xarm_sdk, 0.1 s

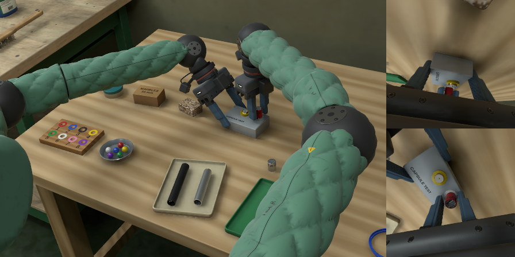R 964 157 53, -1 0 -100, 95 -30 -1, 28. L 955 229 25, -1 -61 -79, 100 -2 0, 70. Camera -45 -472 900, 61 52 -60, 58 -81 -11
right.set_servo_cartesian([964.3, 156.6, 53.0, -179.7, 0.1, 72.7])
right.set_gripper_position(219)
left.set_servo_cartesian([954.8, 229.1, 24.8, -179.9, 37.5, 88.8])
left.set_gripper_position(539)

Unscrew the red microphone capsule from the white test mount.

right.set_servo_cartesian([964.2, 157.2, 53.8, -179.7, 0.1, 72.5])
left.set_servo_cartesian([954.6, 229.1, 25.4, -180.0, 37.6, 88.8])
left.set_gripper_position(462)
